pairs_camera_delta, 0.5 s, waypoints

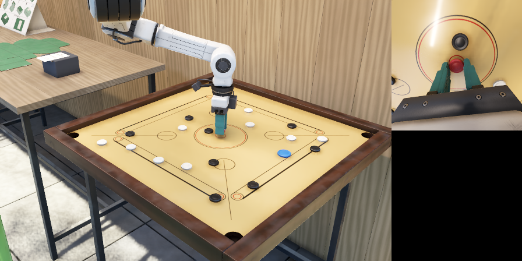R 82 -8 1323, 0 89 46, 25 -44 86, 30. Base. Camera 626, 0 -89 -46

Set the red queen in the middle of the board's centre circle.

position x=+0 y=+12 z=+6 grip=+16 | base forward=+0 left=+0 turn_left=+0.0
